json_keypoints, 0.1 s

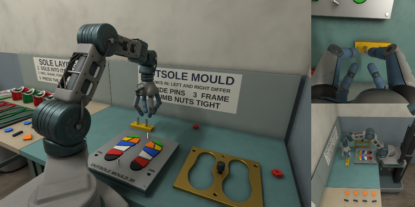R 610 96 96, 0 0 -100, 68 73 0, 37, tips 0 -27 158, 28 0 158, 0 29 158, -29 0 158. Base. Camera -138 -315 450, 84 42 -34, 44 -90 0
{"arm": {"points": [609.7, 96.3, 216.5, 590.4, 75.6, 96.4, 629.1, 117.0, 96.5], "thumb": [0.0, -27.0, 157.8], "index": [28.0, 0.0, 157.8], "middle": [0.0, 28.8, 157.9], "ring": [-28.7, 0.0, 157.9]}, "base": [0.0, 0.0, 0.000]}

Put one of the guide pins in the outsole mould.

{"arm": {"points": [608.5, 104.4, 204.3, 591.0, 86.8, 84.3, 626.2, 121.9, 84.4], "thumb": [0.0, -23.0, 155.8], "index": [24.0, 0.0, 155.8], "middle": [0.0, 24.8, 155.8], "ring": [-23.7, 0.0, 155.9]}, "base": [0.1, 0.0, 0.000]}
